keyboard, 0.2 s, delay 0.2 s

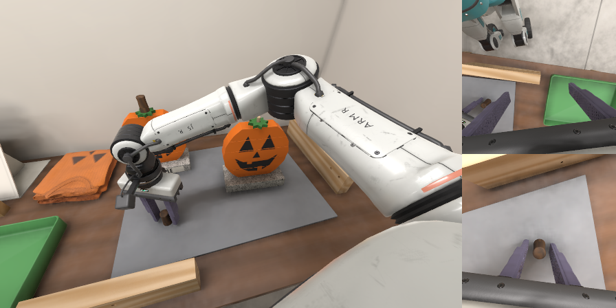R -183 462 263, 1 100 -1, -99 1 17, 45. L -365 234 40, 0 100 0, -87 0 -50, 128. Base. Head -30 41. Camera 494, 0 65 76, 100 0 0

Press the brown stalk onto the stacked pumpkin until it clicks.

R> d1 f1 x45
